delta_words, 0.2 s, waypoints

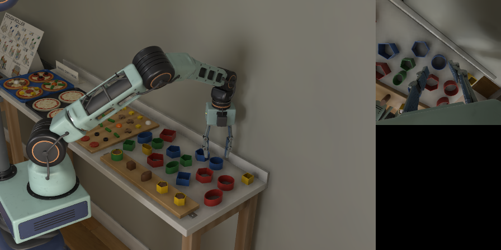R 143 901 1452, 0 100 0, 100 0 8, 61. Base. Camera 968, 2 48 88, 100 -5 0

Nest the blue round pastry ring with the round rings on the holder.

R left 1 down 2 away 2 tipaway 0 B500500500
